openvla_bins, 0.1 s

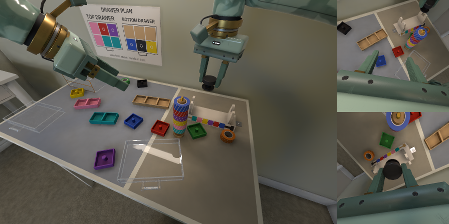R 124 -95 380, 0 72 70, -79 -43 43, 40. L -129 -86 323, 55 29 78, 53 60 -60, 66. Base. Head 8 45. Camera 389, 0 -71 -70

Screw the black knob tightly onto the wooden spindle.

113 133 119 126 106 108 81 128 128 128 128 128 128 153 128 128 128 128 128
